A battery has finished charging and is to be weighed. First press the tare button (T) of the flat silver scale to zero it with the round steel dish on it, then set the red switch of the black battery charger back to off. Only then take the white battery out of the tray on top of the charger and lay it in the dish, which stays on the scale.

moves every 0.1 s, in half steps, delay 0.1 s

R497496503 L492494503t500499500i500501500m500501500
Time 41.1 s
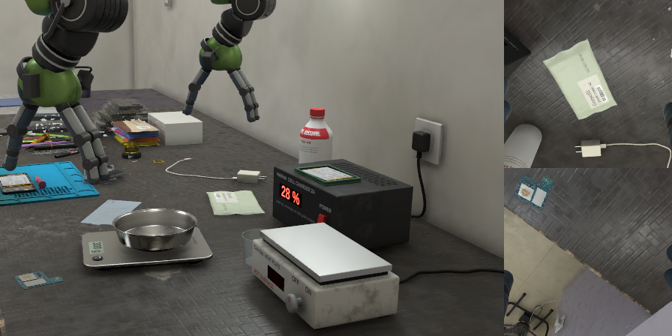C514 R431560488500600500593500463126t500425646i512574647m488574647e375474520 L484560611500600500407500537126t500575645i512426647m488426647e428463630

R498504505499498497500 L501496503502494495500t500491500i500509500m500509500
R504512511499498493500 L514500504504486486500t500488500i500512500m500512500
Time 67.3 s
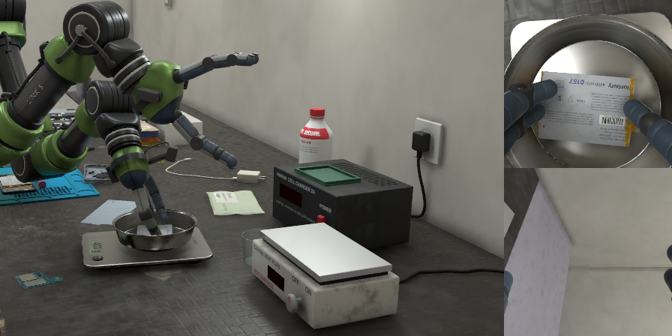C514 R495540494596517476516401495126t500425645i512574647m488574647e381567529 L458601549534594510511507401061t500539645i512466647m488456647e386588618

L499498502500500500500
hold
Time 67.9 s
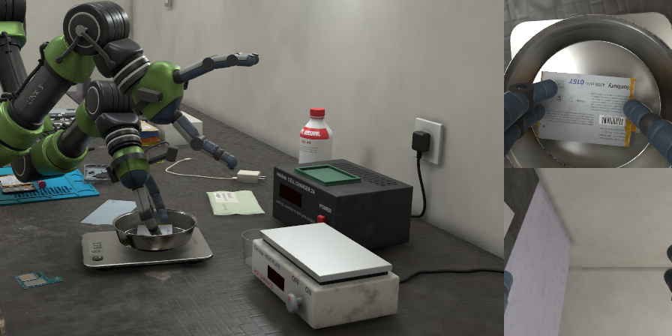C514 R495540494596517476516401495126t500425645i512574647m488574647e381567529 L458601549534594510511507401061t500539645i512466647m488456647e386588618

Lt500504501i500492500m500502500
Lt500506501i500490500m500501500
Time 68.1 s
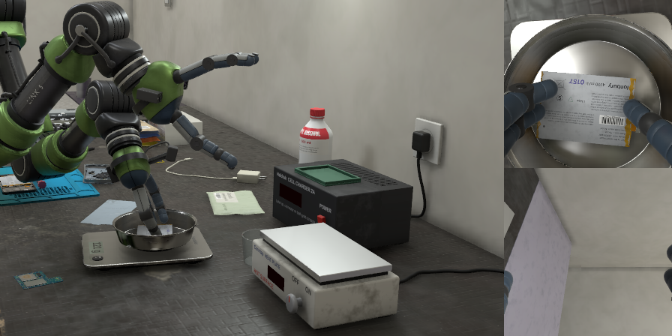C514 R495539494596517476516401495126t500425645i512574647m488574647e381567529 L458601549534594510511507401062t500539645i512465647m488456647e386588618

Lt500506500m500499500
Lt500506500m500499500
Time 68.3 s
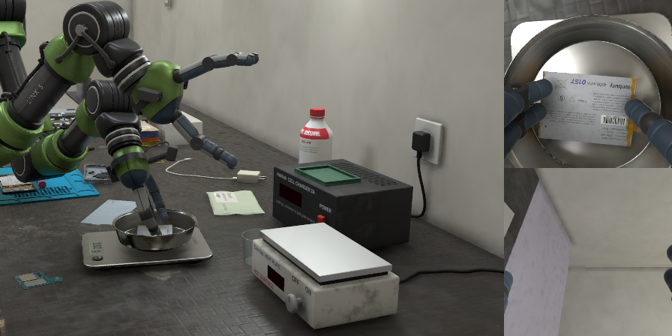C514 R495539494596517476516401495126t500425645i512574647m488574647e381567529 L458601549534594510511507401067t500542646i512459647m488457647e386588618

hold
hold
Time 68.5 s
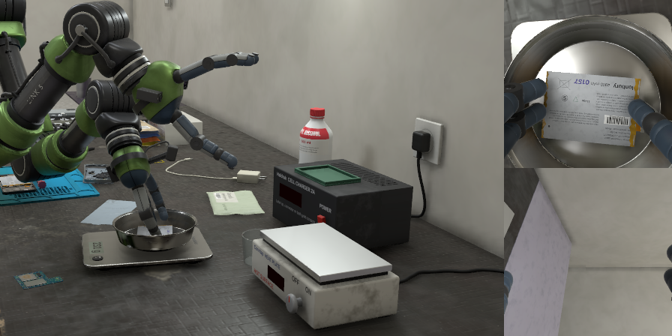C514 R495539494596517476516401495126t500425645i512574647m488574647e381567529 L458601549534594510511507401070t500544646i512457647m488456647e386588618

Lt500504500i500498500m500498500
L497494501t500504500
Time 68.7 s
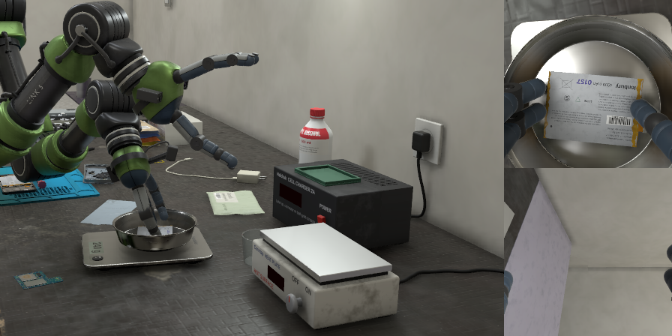C514 R495540494596517476516401495126t500425645i512574647m488574647e381567529 L458601549534594510511507401073t500546646i512456647m488456647e386588618

L499484502
L500466500
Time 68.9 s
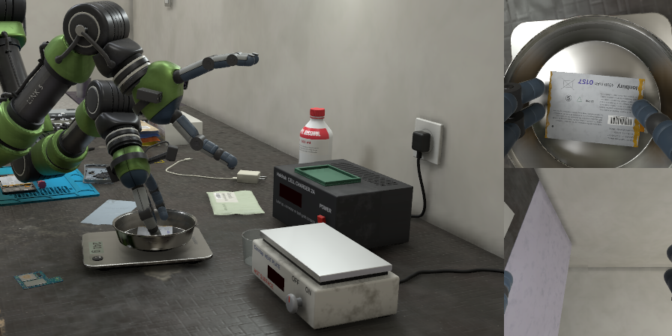C514 R495540494596517476516401495126t500425645i512574647m488574647e381567529 L458601549534594510511507401076t500548646i512455647m488455647e386587618

L500446500t500506500i500492500m500492500
L501426498t500508500i500489500m500490500
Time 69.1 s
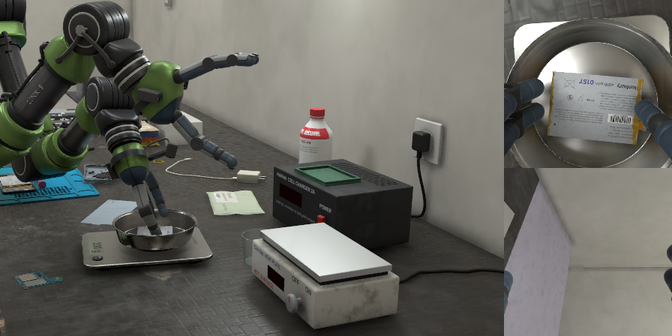C514 R495540494596517476516401495126t500425645i512574647m488574647e381567529 L459598549534594510511507401078t500549646i512455647m488455647e388586617

L504412495i500491500
L508404493t500503500
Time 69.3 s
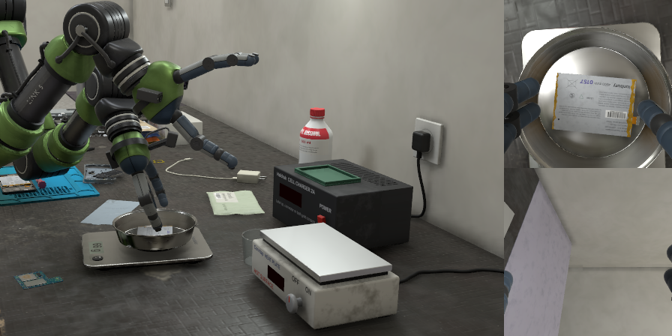C514 R495540494596517476516401495126t500425645i512574647m488574647e381567529 L459591549534594510511507401090t500555646i512447647m488448647e390584614

L509408491
L509416489
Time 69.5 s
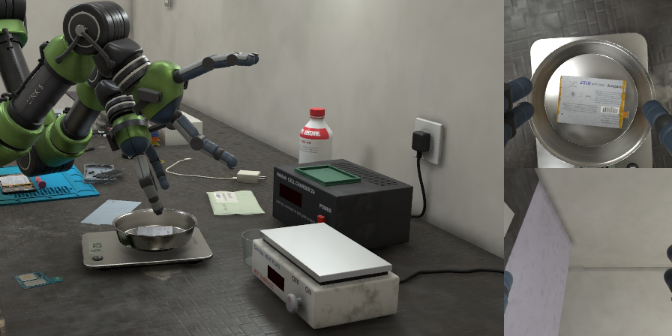C514 R495540494596517476516401495126t500425645i512574647m488574647e381567529 L460583548534594510511507401094t500556646i512445647m488445647e393580611

L509428489
L509444491
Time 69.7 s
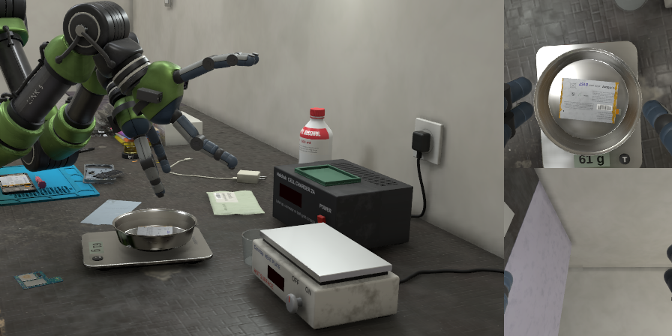C514 R495540494596517476516401495126t500425645i512574647m488574647e381567529 L460576547534594510511507401094t500556646i512445647m488445647e396576608

L507462494
L503480497
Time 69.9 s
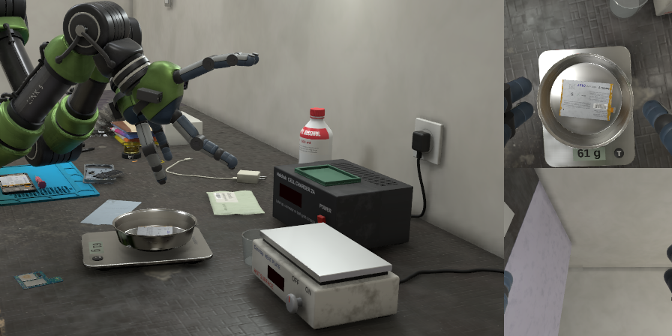C514 R495540494596517476516401495126t500425645i512574647m488574647e381567529 L461571546534594510511507401094t500556646i512445647m488445647e397574606

hold
hold
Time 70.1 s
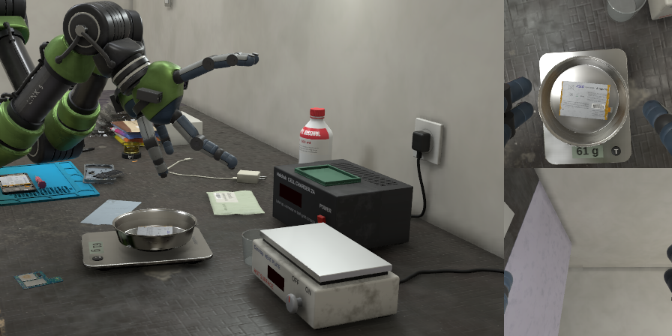C514 R495540494596517476516401495126t500425645i512574647m488574647e381567529 L462569546534594510511507401094t500556646i512445647m488445647e398573605

L499498502
hold
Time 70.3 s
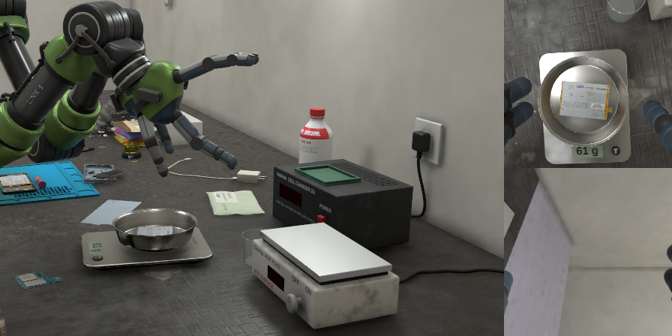C514 R495540494596517476516401495126t500425645i512574647m488574647e381567529 L462569546534594510511507401094t500556646i512445647m488445647e398573605

hold
hold
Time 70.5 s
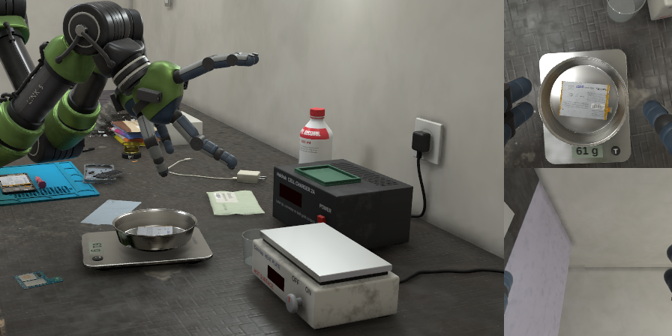C514 R495540494596517476516401495126t500425645i512574647m488574647e381567529 L462569546534594510511507401094t500556646i512445647m488445647e398573605

hold
hold
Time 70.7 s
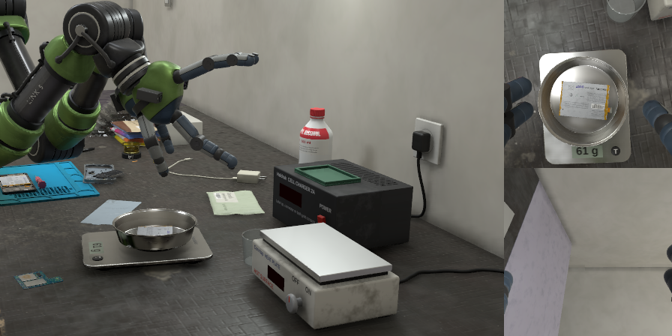C514 R495540494596517476516401495126t500425645i512574647m488574647e381567529 L462569546534594510511507401094t500556646i512445647m488445647e398573605

hold
hold
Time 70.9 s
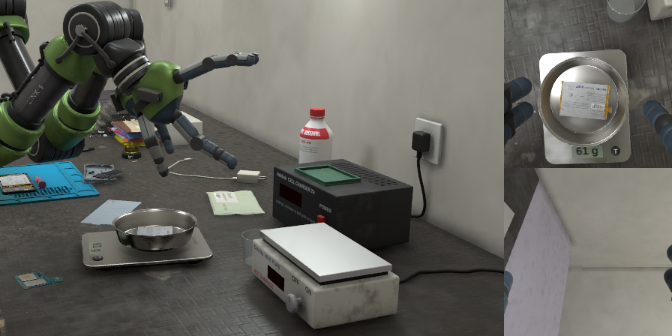C514 R495540494596517476516401495126t500425645i512574647m488574647e381567529 L462569546534594510511507401094t500556646i512445647m488445647e398573605

done
